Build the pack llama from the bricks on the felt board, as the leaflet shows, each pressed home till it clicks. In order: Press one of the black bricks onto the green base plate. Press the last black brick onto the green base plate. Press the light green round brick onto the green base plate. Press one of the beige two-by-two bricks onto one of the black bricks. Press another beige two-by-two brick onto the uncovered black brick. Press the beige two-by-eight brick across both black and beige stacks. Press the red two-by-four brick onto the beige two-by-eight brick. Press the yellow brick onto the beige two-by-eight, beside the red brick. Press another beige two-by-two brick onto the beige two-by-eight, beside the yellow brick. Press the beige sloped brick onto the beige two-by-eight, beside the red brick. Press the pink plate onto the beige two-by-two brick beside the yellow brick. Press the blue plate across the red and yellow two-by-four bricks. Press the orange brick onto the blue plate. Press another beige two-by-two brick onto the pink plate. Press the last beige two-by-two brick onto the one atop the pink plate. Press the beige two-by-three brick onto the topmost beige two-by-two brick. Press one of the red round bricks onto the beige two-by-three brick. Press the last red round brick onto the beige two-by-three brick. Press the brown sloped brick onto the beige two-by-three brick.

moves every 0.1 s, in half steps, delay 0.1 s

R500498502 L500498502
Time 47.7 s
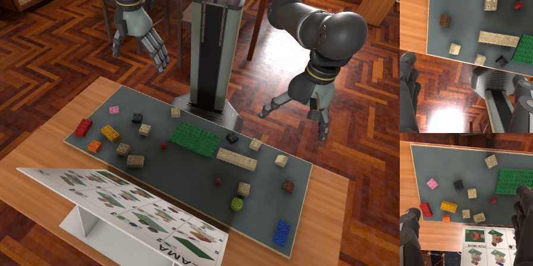C554 R463609393500600501595501469126t500425645i523574647m500574647r477574647e408507430 L566616343501600500405500531126t500576645i523426647m500426647r477426647e569588428

Li500498499r500498499
Li500490495r500490495
Li500486493r500486493
Li500480489r500480489
Li500485491r500485491
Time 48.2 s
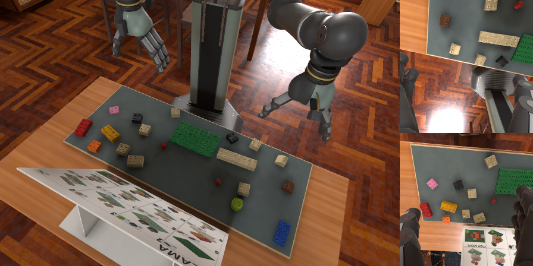C554 R463609392499600501595501469126t500425645i523574647m500574647r477574647e408507430 L566616343500600500405500531126t500576645i523412640m500426647r477412640e569588428

Li500487491r500487491
Li500491493r500491493
hold
hold
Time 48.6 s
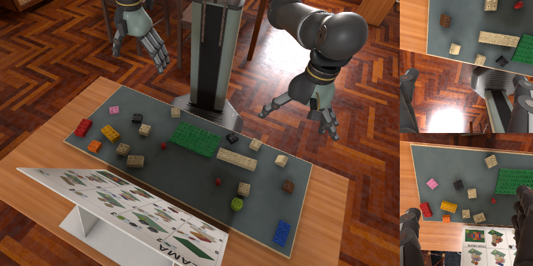C554 R463609392499600501595501469126t500425645i523574647m500574647r477574647e408507430 L566616343500600500405500531126t500576645i523398630m500426647r477398630e569588428

Ri500503499r500503499
Ri500511495r500511495
Ri500517491r500517491
Ri500521487r500521487
Ri500516489r500516489
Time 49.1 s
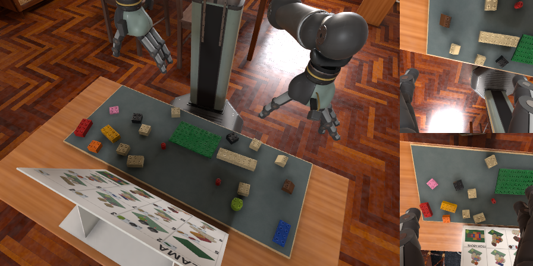C554 R463609392499600501595501469126t500425645i523586641m500574647r477586641e408507430 L566616343500600500405500531126t500576645i523398630m500426647r477398630e569588428

Ri500511492r500511492
Ri500507495r500507495
hold
Ri500502498r500502498
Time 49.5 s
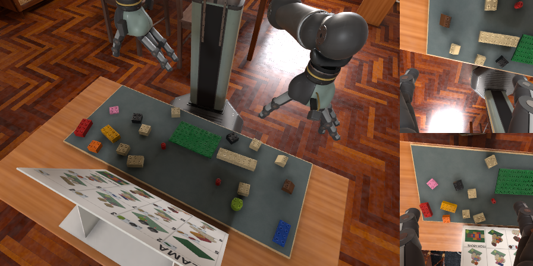C554 R463609393499600501595501469126t500424645i523602630m500574647r477602630e408507430 L566616343500600500405500531126t500576645i523398630m500426647r477398630e569588428

L498498502
Ri500501499r500501499 L496496499498504498500
Ri500502498r500502498 L490494494495510497500
L487490489494514493500
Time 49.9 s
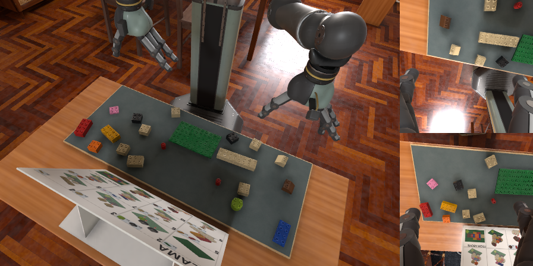C554 R463609393499600501595501469126t500424645i523600632m500574647r477600632e408507430 L565615342502600499406502534126t500576645i523398630m500426647r477398630e569588428

Ri500504496r500504496 L482488482492520490500
Ri500504496r500504496 L474486477489528488500
L467484472487534487500
L461484472486538485500
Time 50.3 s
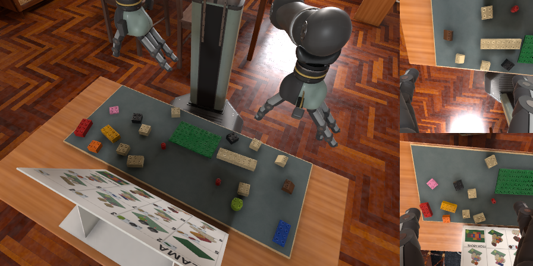C554 R463609392499600501595501469126t500424645i523599632m500574647r477599632e408507430 L560613337509599490415513552126t500576645i523398630m500426647r477398630e571587426

L452484470485544481500
L444482469483552479500
L436484471483556477500
L429488475484560475500
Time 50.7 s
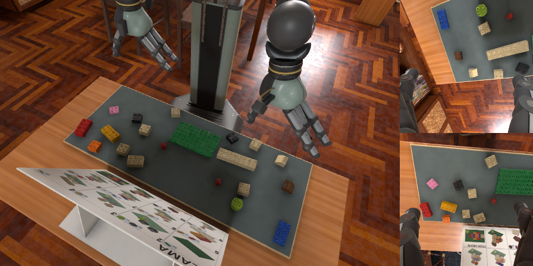C554 R463609392499600501595501469126t500424645i523599632m500574647r477599632e408507430 L550610330517596476438529573126t500576645i523398630m500426647r477398630e572585423

L422492481486566472500
L416500490485570471500
L414510501489572470500
L412522511493576467500
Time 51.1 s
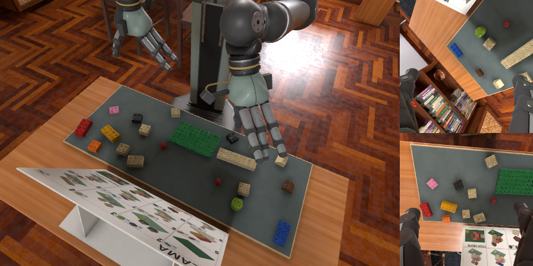C554 R463609392499600501595501469126t500424645i523599632m500574647r477599632e408507430 L530610326520587455497547588126t500576645i523398630m500426647r477398630e576581417

L415534523495580466500
L424544535498582464500
L452530531497588451500
L493488504490594437500
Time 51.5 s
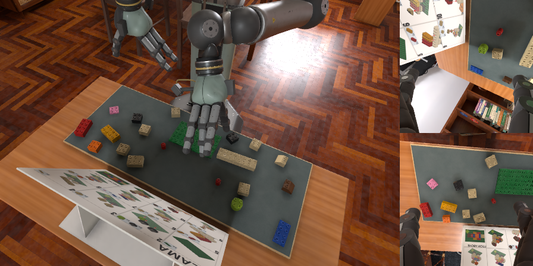C554 R463609393500600501595501469126t500424645i523599632m500574647r477599632e408507430 L515618331514581443553542574126t500576645i523398630m500426647r477398630e579579414

L514466480488594435500
L513476475492590444500e560440456
L505500485498584455500e557450473
L499516496500584461500e557454481
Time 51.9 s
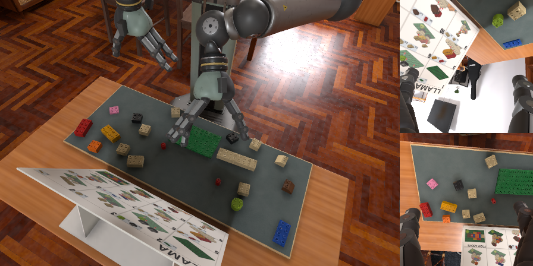C554 R463609392499600501595501469126t500424645i523599632m500574647r477599632e408507430 L516615327502572431599506508126t500576645i523398630m500426647r477398630e595565403

L495524507499582467500e555456488
L496528517500584471500e554456492
L481524535498590472500e544448486
L457512563500590473500e521444473
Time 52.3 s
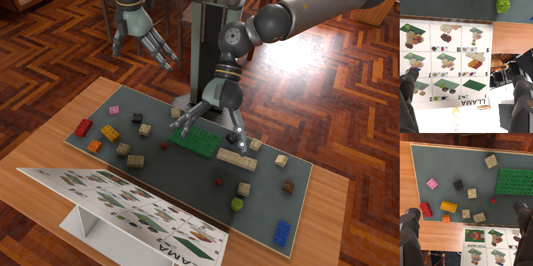C554 R463609393499600501595501469126t500424645i523599632m500574647r477599632e408507430 L514621331476574438583483447126t500576645i523398630m500426647r477398630e606554400

L445504586507580476500e496444464
L456502596511570475500e483444461
L478506595512564473500e482446463
L502508592512558471500e482446467
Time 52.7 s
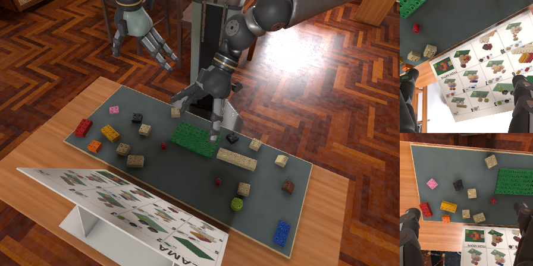C554 R463609392499600501595501469126t500424645i523599632m500574647r477599632e408507430 L505623350462584460540476411126t500576645i523398630m500426647r477398630e605542393

L523508583511552469500e481446469
L539508573513546468500e486446472
L551506564514540470500e487450478
L558504557514534470500e490452482
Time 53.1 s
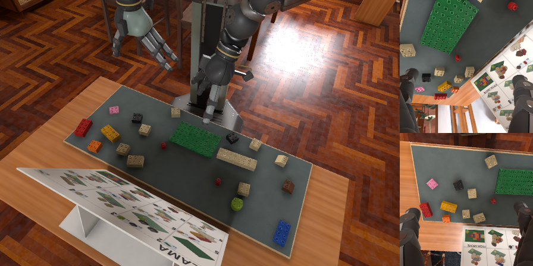C554 R463609392499600501595501469126t500424645i523599632m500574647r477599632e408507430 L513625367471594481501480402126t500576645i523398630m500426647r477398630e604531388

L562500550512530471500e488456484
L564498541512526473500e489458486
L561496534511522475500e493464489
L555492527510516479500e490470492
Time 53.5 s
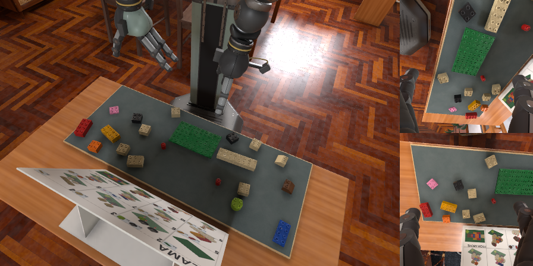C554 R463609393499600501595501469126t500424645i523599632m500574647r477599632e408507430 L526625375485599492480490403126t500576645i523398630m500426647r477398630e603524386

L548492522508512482500e492476494
L541492518507510484500e490480494
L530494514506508488500e493486495
L519494510503506493500e493492497
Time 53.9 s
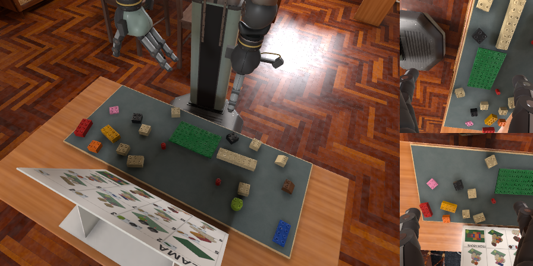C554 R463609392499600501595501469126t500424645i523599632m500574647r477599632e408507430 L537624380498600499470499405126t500576645i523398630m500426647r477398630e603517385

L512498506501502496500e493496497
hold
hold
hold
hold
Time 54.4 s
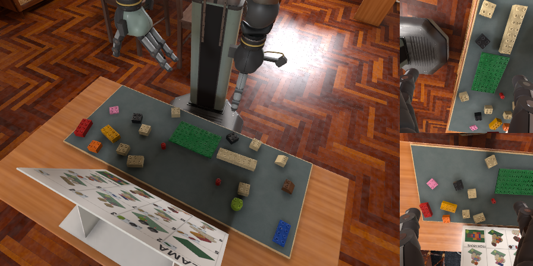C554 R463609392499600501595501469126t500424645i523599632m500574647r477599632e408507430 L538624380500600500469500405126t500576645i523398630m500426647r477398630e602517384

hold
L499496504
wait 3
B500502499
B502511494
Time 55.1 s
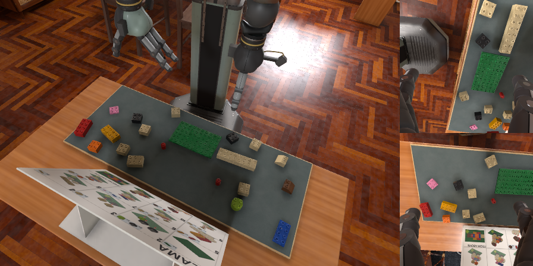C554 R463609392499600501595501469126t500424645i523599632m500574647r477599632e408507430 L538623380500600500469500405126t500576645i523398630m500426647r477398630e602516384

B504525486
L504500501 B506539478
B508549473
B510555470
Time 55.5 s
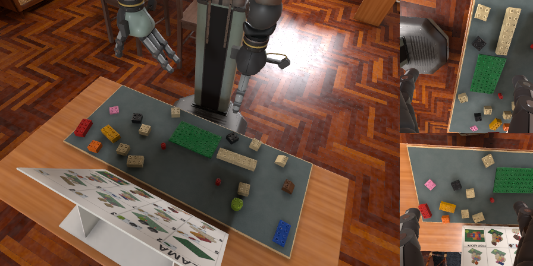C554 R466609391500600500594500465126t500424645i523599632m500574647r477599632e414507430 L541623376500600500465500406126t500576645i523398630m500426647r477398630e606516377

B510554469
R497500503 B508548472
B506539478
B504527484
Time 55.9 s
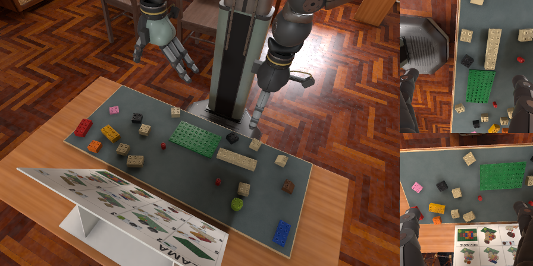C554 R479609383499600501590501457126t500424645i523599632m500574647r477599632e429507428 L552624362499600500457500410126t500576645i523398630m500426647r477398630e615517359

B502513492
hold
hold
hold
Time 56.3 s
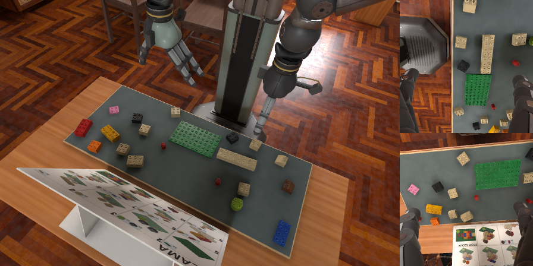C554 R481609382500600501589501455126t500424645i523599632m500574647r477599632e433507428 L554623359500600500455500411126t500576645i523398630m500426647r477398630e618516352

hold
hold
hold
hold
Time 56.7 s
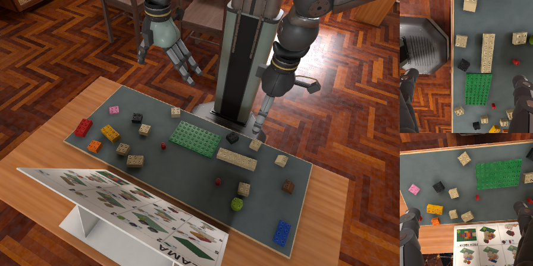C554 R481609382500600501589501455126t500424645i523599632m500574647r477599632e433507428 L554623359500600500455500411126t500576645i523398630m500426647r477398630e618516353

hold
hold
hold
hold
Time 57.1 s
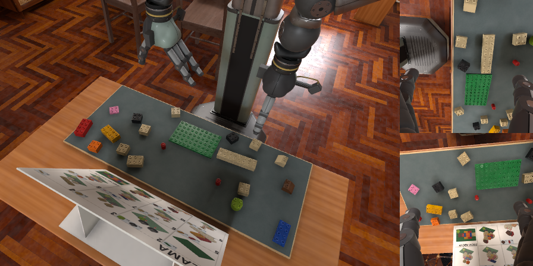C554 R481609382500600501589501455126t500424645i523599632m500574647r477599632e433507428 L554623359500600500455500411126t500576645i523398630m500426647r477398630e618516353

R501498502e500504500 L501498502e497502499
Re500506500 Le502506499
Re500508500 Le502510499
R499496503e500508500 Le499508498
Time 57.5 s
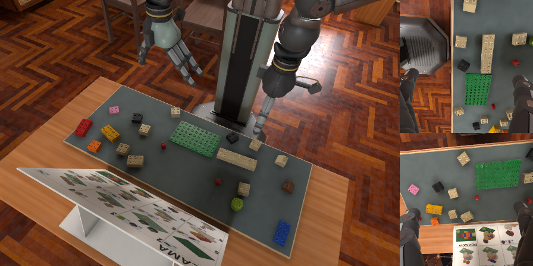C554 R481609382500600501589501455126t500424645i523599632m500574647r477599632e433508428 L554623359500600500455500411126t500576645i523398630m500426647r477398630e618517353

Re499512503 L501496502e500510500
Re499512503 Le503514501
Re499514503 Le503518501
Re499514503 Le502518499
